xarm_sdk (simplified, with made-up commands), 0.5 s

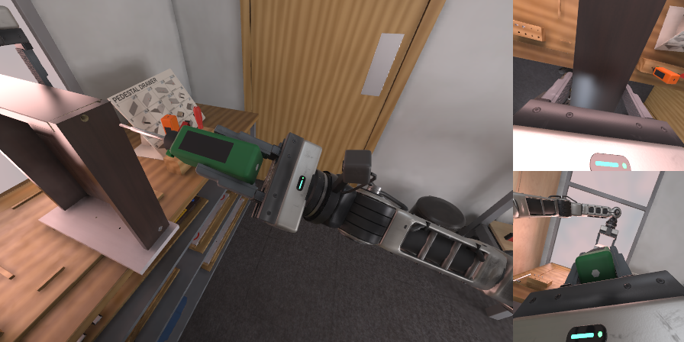R 324 21 398, 27 89 36, 75 -43 50, 42. L 521 384 412, 2 4 -100, 89 -46 0, 87. Base. Camera 124 -9 541, 75 -7 -66, -10 -99 0
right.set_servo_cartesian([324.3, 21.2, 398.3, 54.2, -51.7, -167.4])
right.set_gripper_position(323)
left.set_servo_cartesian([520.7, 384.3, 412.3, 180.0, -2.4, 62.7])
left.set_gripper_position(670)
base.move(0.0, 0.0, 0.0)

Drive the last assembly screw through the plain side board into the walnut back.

right.set_servo_cartesian([324.0, 21.6, 399.9, 54.1, -51.5, -167.3])
right.set_gripper_position(245)
left.set_servo_cartesian([519.8, 384.4, 412.7, 180.1, -2.4, 62.9])
left.set_gripper_position(506)
